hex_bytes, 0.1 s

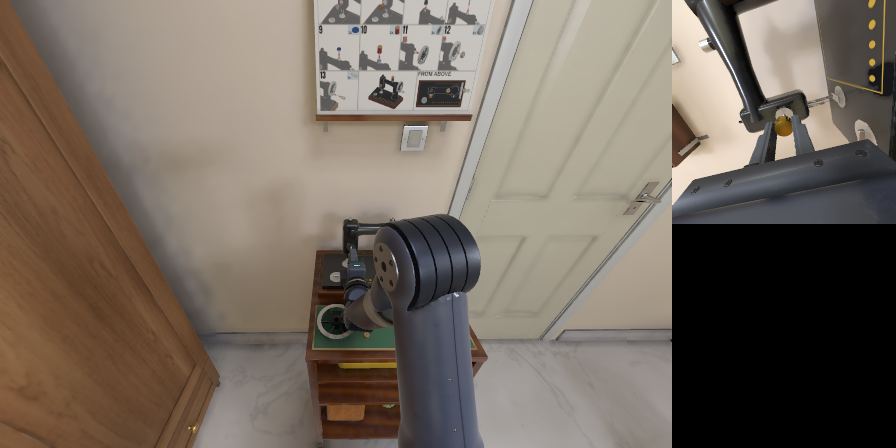R 56 480 567, -1 0 100, 0 100 0, 24. Base. Head 0 32. Camera 644, 0 53 85, 100 0 0

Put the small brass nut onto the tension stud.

7F8800820800800800DAC800800800800800
